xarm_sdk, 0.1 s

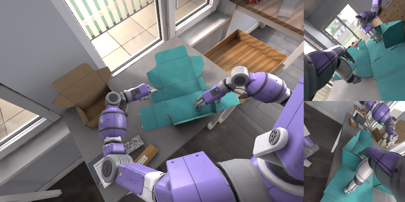R 416 -46 16, 3 2 -100, -6 100 2, 96, tips 15 -12 123, 21 106 124, 4 107 125, -13 107 122. L 544 230 68, 26 -43 -86, -11 88 -47, 32, tips 15 -14 124, 15 -79 125, 6 -44 74, -10 -40 66. Base. Camera 129 220 795, 46 2 -89, -23 -96 -14
right.set_servo_cartesian([416.4, -45.6, 15.5, 179.0, 1.6, -176.4])
right.set_gripper_position(850)
right.move_thumb(15.3, -12.4, 122.6)
right.move_index(21.5, 106.0, 124.1)
right.move_middle(4.1, 107.1, 125.2)
right.move_ring(-12.6, 106.8, 121.9)
left.set_servo_cartesian([543.8, 230.5, 67.7, -151.4, 10.6, -167.2])
left.set_gripper_position(283)
left.move_thumb(15.1, -14.1, 124.5)
left.move_index(15.1, -78.5, 125.5)
left.move_middle(6.4, -43.6, 74.4)
left.move_ring(-9.6, -40.2, 66.0)
base.move(0.0, 0.0, 0.0)

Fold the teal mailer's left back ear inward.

right.set_servo_cartesian([414.8, -49.3, 4.8, 181.8, 0.8, -176.2])
right.set_gripper_position(785)
right.move_thumb(15.5, -11.9, 122.7)
right.move_index(20.8, 106.2, 123.9)
right.move_middle(5.1, 96.2, 127.2)
right.move_ring(-12.5, 106.9, 121.8)
left.set_servo_cartesian([545.1, 230.6, 60.1, -152.0, 18.4, -172.4])
left.set_gripper_position(286)
left.move_thumb(15.1, -14.1, 123.8)
left.move_index(15.0, -78.7, 125.5)
left.move_middle(6.4, -42.9, 74.4)
left.move_ring(-9.5, -40.1, 65.9)
base.move(0.0, 0.1, 0.0)
